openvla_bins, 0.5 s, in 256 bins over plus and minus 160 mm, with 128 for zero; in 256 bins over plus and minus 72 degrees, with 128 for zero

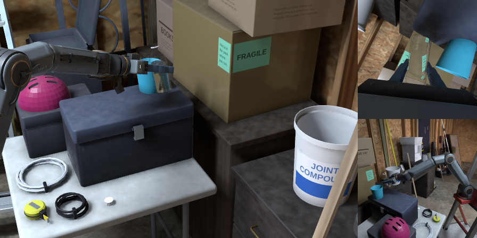R -52 -184 1714, 78 0 62, -61 -13 78, 58. Camera 1854, -1 -86 -51

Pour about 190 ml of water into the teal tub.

149 118 142 86 146 98 104
